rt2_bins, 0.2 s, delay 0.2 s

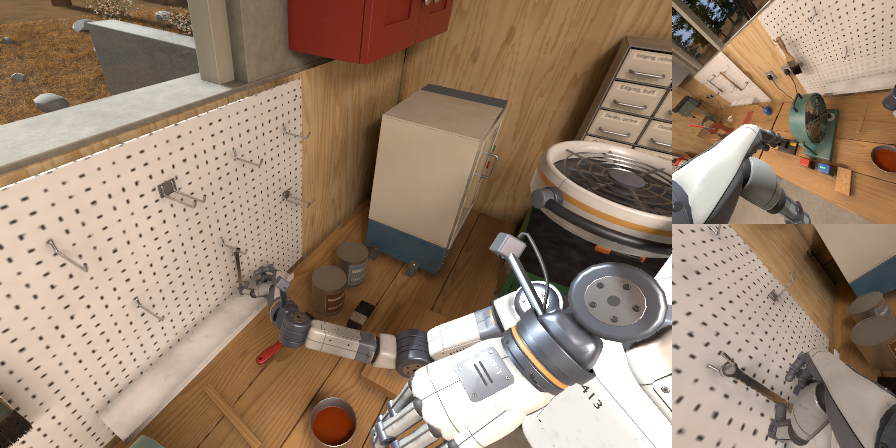R 581 -537 1134, 79 -59 -19, -61 -79 -10, 19, tips 17 22 106, 17 70 107, 6 43 70, -10 40 61, -21 39 55. L 384 -15 1407, 0 0 -100, -100 0 0, 96, tips 15 12 123, 21 -106 124, 4 -106 125, -13 -107 122, -28 -104 102. Camera 546 123 1809, -22 -76 -61, -97 23 5

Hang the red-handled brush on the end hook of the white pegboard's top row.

0 114 142 128 128 128 128 202 128 128 128 128 128 128 128 128 129 128 128 129 128 128 129 128 128 128 128 128 128 0 128 128 128 128 128 128 128 128 128 128 128 128 128 128 128
